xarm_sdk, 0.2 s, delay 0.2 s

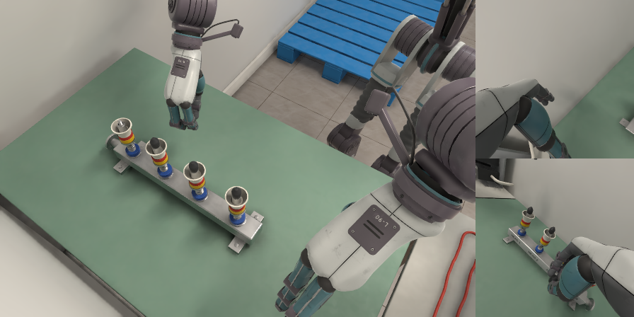R 645 -220 156, 0 0 -100, 87 49 0, 8, tips 21 42 153, 34 71 154, 9 70 154. L 729 242 322, 0 0 -100, -100 0 0, 119, tips 21 13 152, 30 -130 154, 6 -130 154. Base. Camera 900 271 794, -35 -43 -83, -77 64 -2
right.set_servo_cartesian([645.0, -220.2, 156.3, 180.0, 0.2, 119.4])
right.set_gripper_position(59)
right.move_thumb(21.5, 41.9, 153.0)
right.move_index(34.4, 71.4, 154.4)
right.move_middle(8.6, 69.7, 154.1)
left.set_servo_cartesian([729.4, 242.1, 322.5, 180.0, 0.0, -90.0])
left.set_gripper_position(850)
left.move_thumb(21.4, 13.5, 151.9)
left.move_index(30.0, -129.6, 153.6)
left.move_middle(5.8, -130.1, 154.5)
base.move(0.0, 0.0, 0.0)

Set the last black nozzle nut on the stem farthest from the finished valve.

right.set_servo_cartesian([722.2, -275.1, 197.6, 180.0, 0.4, 119.3])
right.set_gripper_position(0)
right.move_thumb(22.6, 55.0, 149.3)
right.move_index(32.7, 64.2, 151.8)
right.move_middle(8.2, 64.4, 151.5)
left.set_servo_cartesian([729.4, 241.9, 322.6, 180.0, 0.0, -90.0])
